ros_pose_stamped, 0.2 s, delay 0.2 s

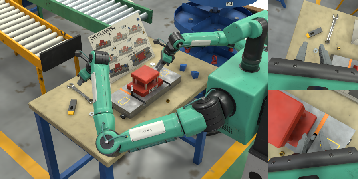R 617 -117 107, 34 29 -89, 64 -77 -1, 32. L 695 359 245, 57 6 -82, 10 -99 0, 32. Base. Camera -400 1186 1245, 53 -58 -62, -74 -67 -1
right_pose: {position: {x: 0.6167, y: -0.1165, z: 0.1074}, orientation: {x: -0.916, y: -0.327, z: -0.217, w: 0.082}}
right_gripper: {position: 0.0322}
left_pose: {position: {x: 0.6947, y: 0.3593, z: 0.2449}, orientation: {x: -0.952, y: -0.050, z: -0.301, w: 0.016}}
left_gripper: {position: 0.0323}
base: {forward: 0.0000, left: 0.0000, turn_left: 0.000}

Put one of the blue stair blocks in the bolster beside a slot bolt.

right_pose: {position: {x: 0.5948, y: -0.1458, z: 0.1369}, orientation: {x: -0.946, y: -0.245, z: -0.203, w: 0.060}}
right_gripper: {position: 0.0571}
left_pose: {position: {x: 0.6946, y: 0.3596, z: 0.2448}, orientation: {x: -0.952, y: -0.050, z: -0.301, w: 0.016}}
base: {forward: 0.0000, left: -0.0002, turn_left: 0.000}
